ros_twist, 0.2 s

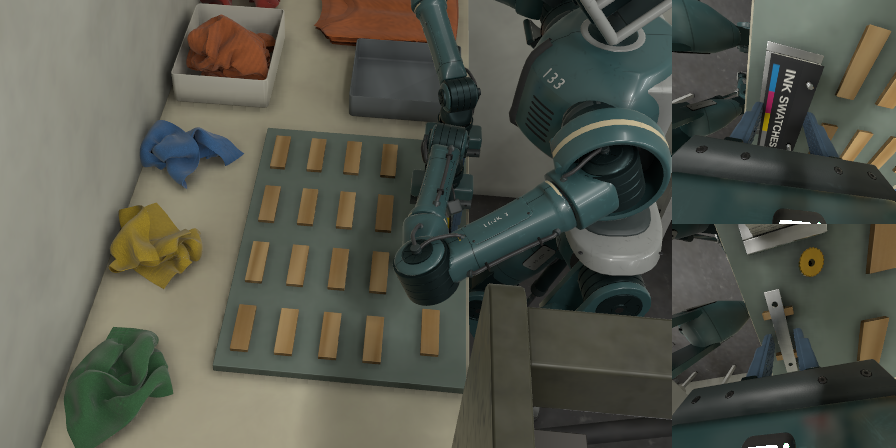R 238 -141 46, -1 0 -100, 100 -6 -1, 28. L 273 41 82, 0 1 -100, 100 -7 0, 57. Base. Camera 439 1241 1334, 1 -69 -72, -100 -4 2

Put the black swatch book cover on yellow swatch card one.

right_twist: {linear: {x: 0.001, y: -0.001, z: -0.025}, angular: {x: 0.00, y: 0.00, z: 0.00}}
right_gripper: {position: 0.028}
left_twist: {linear: {x: 0.000, y: 0.000, z: 0.000}, angular: {x: 0.00, y: 0.00, z: 0.00}}
left_gripper: {position: 0.052}
cmd_vel: {linear: {x: 0.000, y: 0.000}, angular: {z: 0.00}}
